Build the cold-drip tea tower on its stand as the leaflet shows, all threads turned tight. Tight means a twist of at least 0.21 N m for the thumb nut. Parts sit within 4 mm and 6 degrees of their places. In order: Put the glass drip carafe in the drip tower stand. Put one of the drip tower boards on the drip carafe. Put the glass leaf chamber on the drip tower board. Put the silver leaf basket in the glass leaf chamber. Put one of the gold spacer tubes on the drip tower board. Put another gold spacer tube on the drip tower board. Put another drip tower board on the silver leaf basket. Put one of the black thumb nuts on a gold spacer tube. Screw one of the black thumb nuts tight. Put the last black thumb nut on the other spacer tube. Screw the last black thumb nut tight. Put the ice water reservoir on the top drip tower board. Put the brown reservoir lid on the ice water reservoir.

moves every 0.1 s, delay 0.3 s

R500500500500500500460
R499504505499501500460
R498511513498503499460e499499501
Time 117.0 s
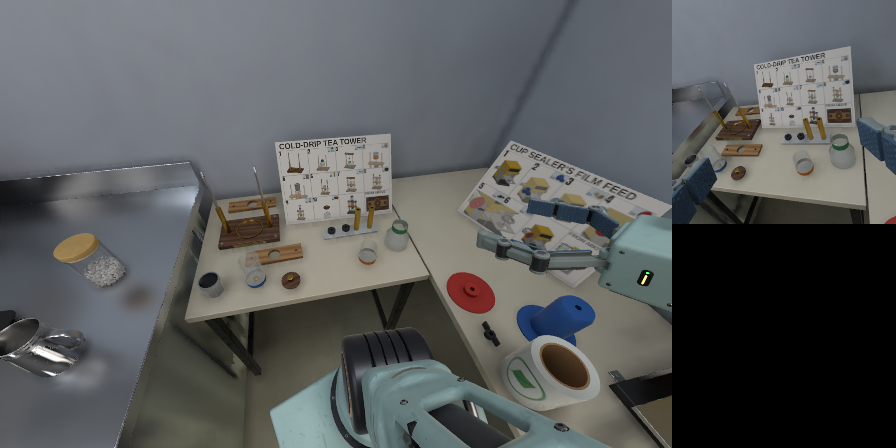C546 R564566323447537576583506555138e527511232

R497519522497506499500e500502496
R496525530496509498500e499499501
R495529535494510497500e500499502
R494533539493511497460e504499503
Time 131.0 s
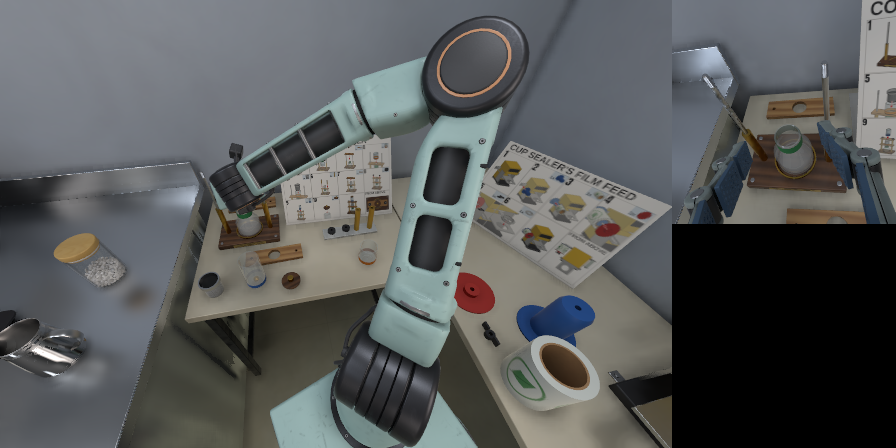C546 R430599385462559571588501547073e533520328

R506477495504496502500
R502488498
R501496500
hold
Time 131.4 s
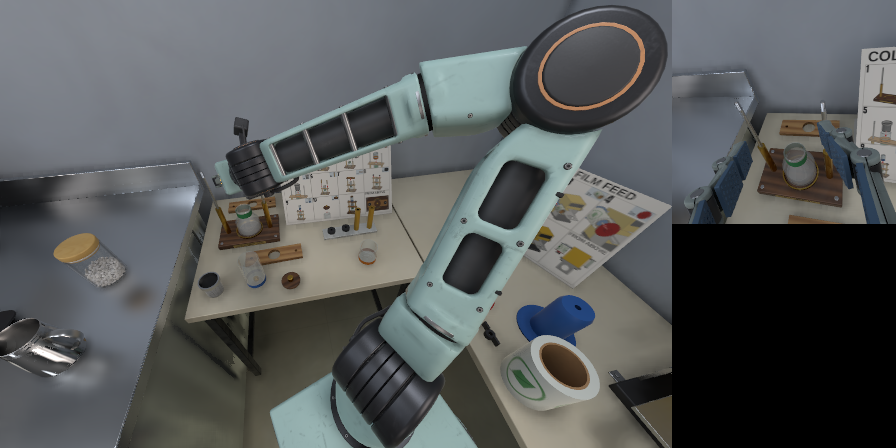C546 R435582381453552572584500555073e548517315

hold
hold
R500498500501500500500
R499495501503498499500
R499490503505496497500
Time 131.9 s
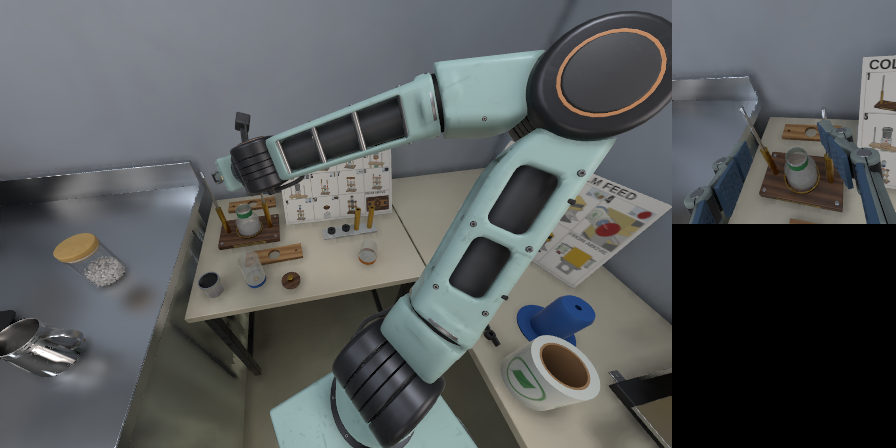C546 R435581381452550572583500556073e551518313

R499485504508494495500e500494489
R499480504511493493500e500492484
R498476503514491491500e500492482
R497474504517489489500e500492481
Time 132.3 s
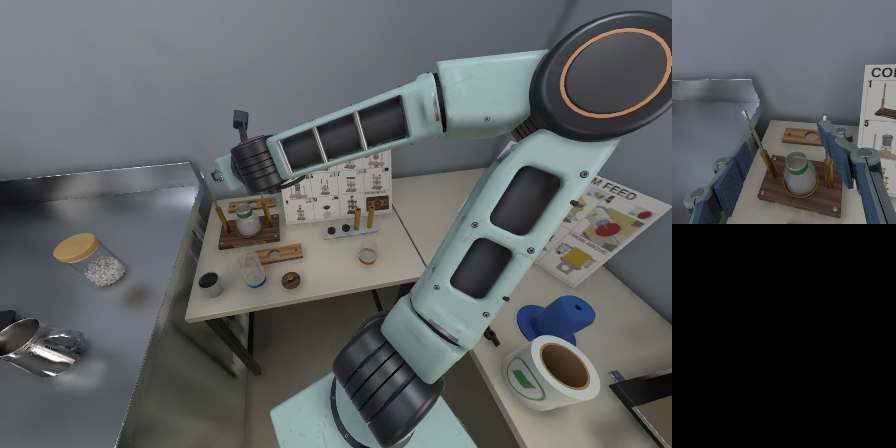C546 R435578381451548572581496558073e552517313

R496471503519488486500e499490478
R496470501521487484500e498490476
R495471499523485481500e496490474
R494474497525484478500e493490473
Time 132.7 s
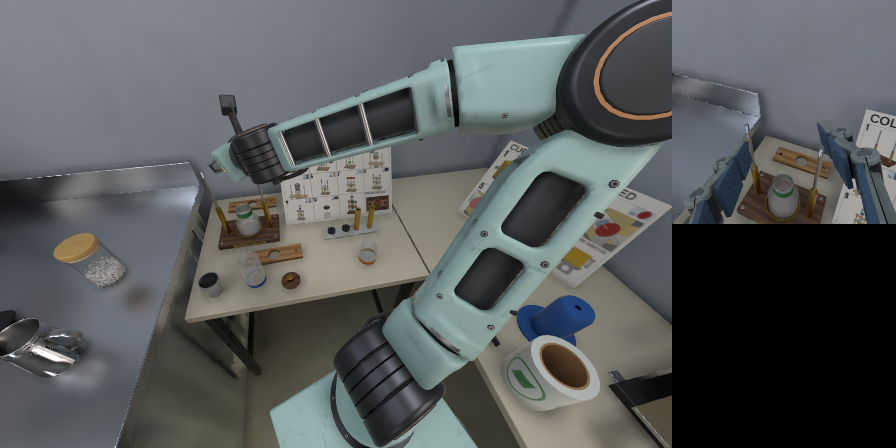C546 R434569383447540575571473565073e552514305

R493478496527484475500e490489473
R492483495527484472500e487490474
R491489494527483469500e484490475
R491497493528481466500
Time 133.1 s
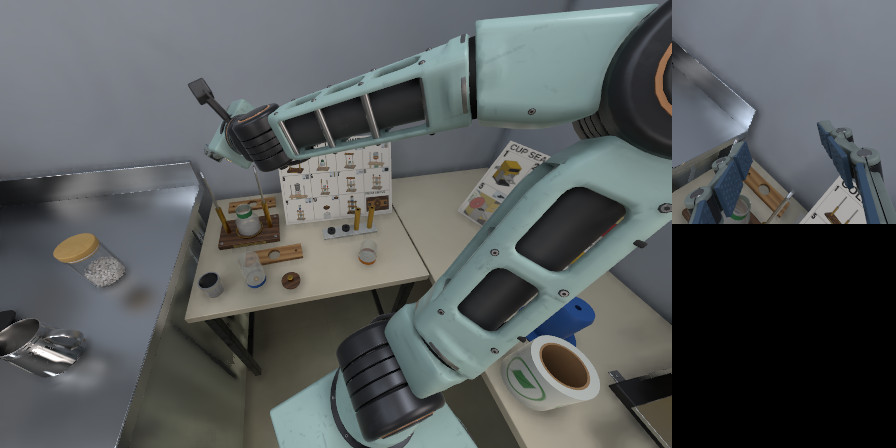C546 R432556382440530574542433561073e550509293

R492506493527480463500
R494515494526480461500
R496524494524479461500
R500532496522477459500
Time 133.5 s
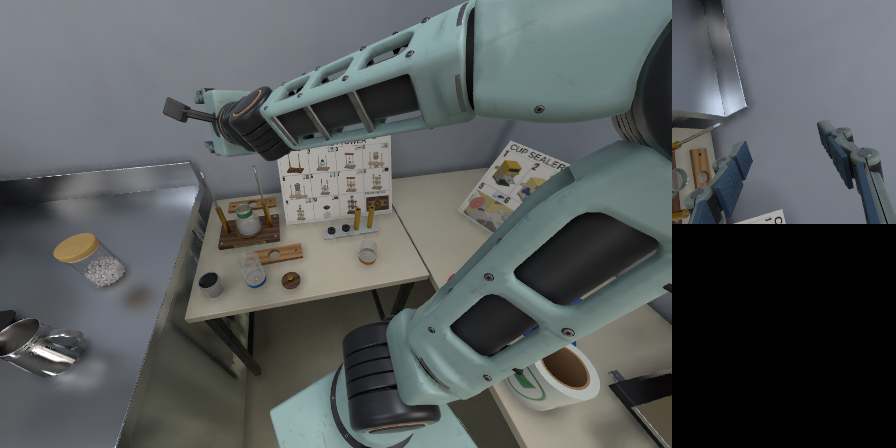C546 R428551380435529570490405530073e543504282

R505539497520476459500
R510545498517475459500e470495498
R516548498513475460500e467496499
R521550498510474462500e470497505
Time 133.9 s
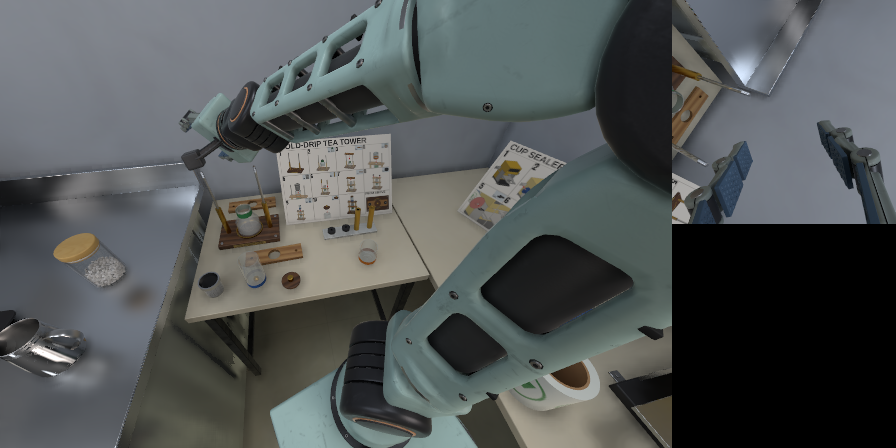C546 R426561377435544562435426483073e531501275

R526550498507473464500e474499510
R532550496504472465500e476500513
R535547494501472468500
R538543493499473471500
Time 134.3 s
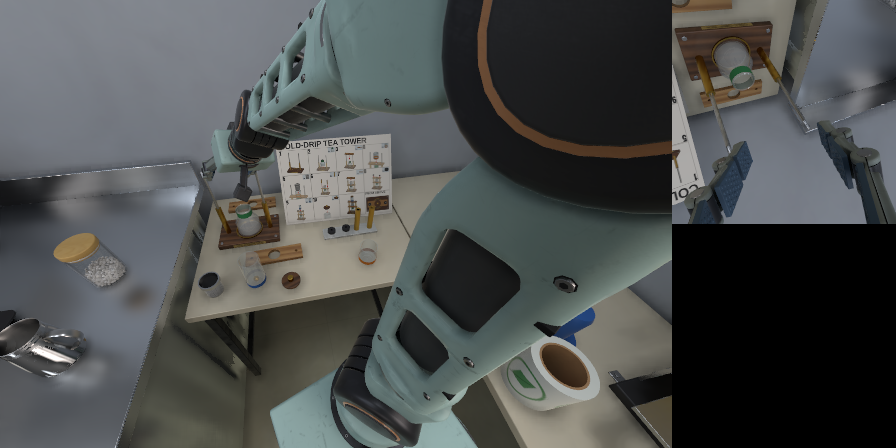C546 R433582376446567551421481442073e518499275

R538539492496474474500
R538535491494475477500e487503520
R536530490493477481500e493503520
R538527489492477483500e495503520
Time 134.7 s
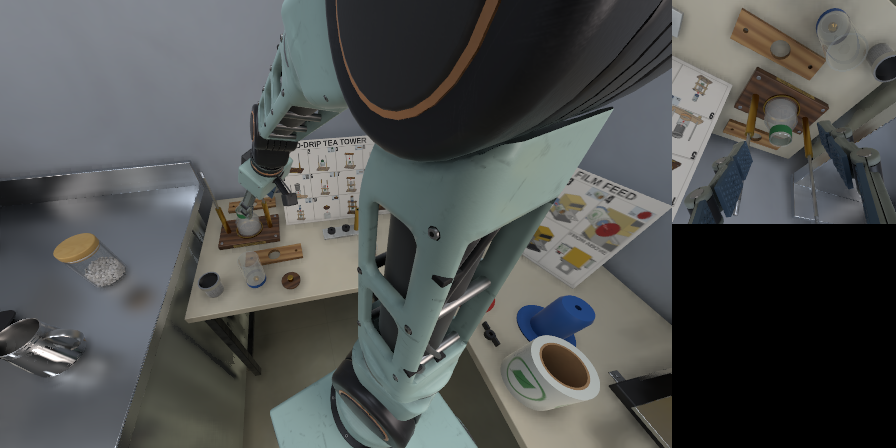C546 R448602374466587535452516414073e509500281

R533522489492479486500e496504518
R528517490492483488500e497504516
R525513491493486490500e498503514
R520510493494488493500e499503512
